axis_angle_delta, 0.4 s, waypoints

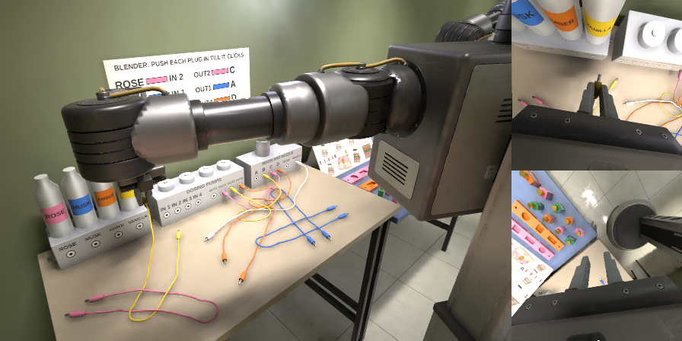R 372 -170 249, 0 0 -100, -100 -2 0, 26. L 327 690 169, 31 13 -94, 39 -92 1, 12. Camera -394 518 590, 88 -16 -45, -19 -98 -2

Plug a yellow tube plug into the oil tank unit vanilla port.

right position: 0.2 0.1 -0.1; rotation: -0.49 0.87 -0.09 0.2
left position: 3.1 2.6 -10.2; rotation: 0.05 0.10 0.99 5.1; gripper: 0.0
